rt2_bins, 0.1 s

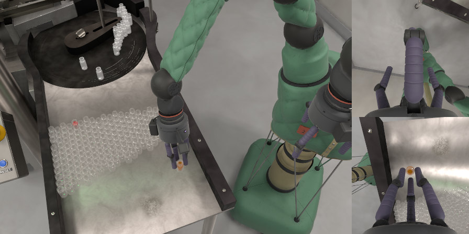R 540 -384 93, 27 26 -93, 94 -30 18, 25. L 487 -90 306, 0 0 -100, 0 -100 0, 102. Camera 938 -206 874, -55 -26 -80, -42 91 0

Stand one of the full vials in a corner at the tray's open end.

0 134 135 122 128 128 128 201 128 128 128 128 128 128 0
